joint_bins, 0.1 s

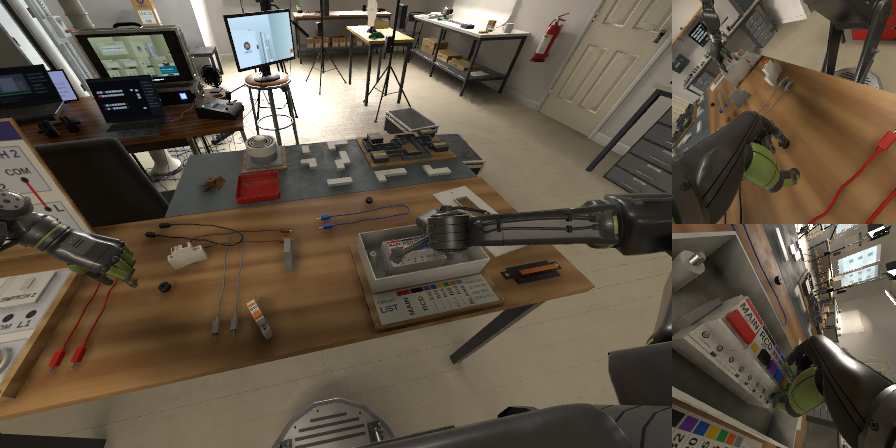R joints 98 61 -121 125 32 -80 66, 452 -332 77, 2 -51 -86, 100 5 0, 26, tips 13 18 124, 14 72 125, 7 45 63, -10 43 55, -22 41 51. L joints 59 57 -50 57 104 -104 -105, 458 428 76, 0 1 -100, 25 97 1, 28, tips 15 -17 124, 15 -77 125, 6 -44 74, -10 -40 66, -21 -39 60. Torso joints 444. Camera 102 -14 564, 68 -11 -73, -16 -99 0

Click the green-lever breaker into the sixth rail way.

128 129 128 128 127 128 128 27 128 128 128 128 128 128 128 128 128 128 128 128 128 128 128 128 128 128 128 128 128 128 76 128 128 128 128 128 128 128 128 128 128 128 128 128 128 128 128
